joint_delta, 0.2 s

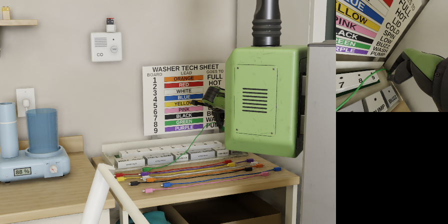R joints 19 58 69 -75 74, 450 -734 127, 6 -35 -93, 4 -93 35, 1, tips 15 36 124, 16 59 125, 6 45 62, -10 43 56. Torso joints 722. Base. Camera -249 1024 542, 47 -86 -19, -88 -47 -1

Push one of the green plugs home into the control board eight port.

R528486463532576499t501510497i501490497m500500500r500499500 B500500500
